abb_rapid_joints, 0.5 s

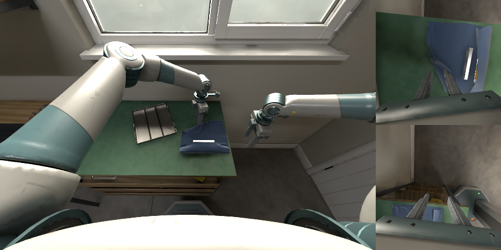R joints 93 60 -116 122 -102 70 -22, 483 -329 102, 0 0 -100, -100 6 0, 60. L joints 95 -2 -124 71 107 -60 -9, 643 -70 82, -1 0 -100, -97 -23 1, 36. Torso joints 772. Base. Head 0 52. Camera 132 -3 690, 61 0 -79, 0 -100 0
T_ROB_R: MoveAbsJ [93.0,59.7,-115.8,122.0,-101.7,69.6,-22.4], vmax, fine, tool0;
T_ROB_R: g_MoveTo 60.4;
T_ROB_L: MoveAbsJ [94.5,-2.3,-123.5,71.1,107.2,-59.9,-9.5], vmax, fine, tool0;
T_ROB_L: g_MoveTo 36.0;
Set_torso [772.4];
Set_base [0.0,0.0,0.0];
Set_head [0.1,52.0];

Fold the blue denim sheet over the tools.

T_ROB_R: MoveAbsJ [93.3,59.8,-115.7,122.1,-101.5,69.8,-22.5], vmax, fine, tool0;
T_ROB_L: MoveAbsJ [96.9,5.0,-126.6,89.1,99.8,-54.3,15.5], vmax, fine, tool0;
Set_torso [769.9];
Set_base [0.0,0.2,0.0];
Set_head [0.2,52.0];
